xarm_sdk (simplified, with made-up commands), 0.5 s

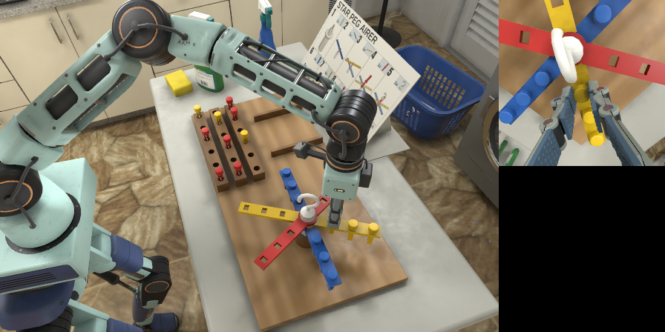R 624 -86 138, 0 1 -100, 43 90 1, 19. Base. Camera 419 -509 843, 6 65 -76, 98 -18 -8
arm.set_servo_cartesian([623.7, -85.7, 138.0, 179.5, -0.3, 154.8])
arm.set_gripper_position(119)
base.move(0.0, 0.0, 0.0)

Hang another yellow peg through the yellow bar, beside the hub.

arm.set_servo_cartesian([623.7, -85.6, 126.4, 179.5, -0.1, 154.9])
arm.set_gripper_position(0)
base.move(0.0, 0.1, 0.0)
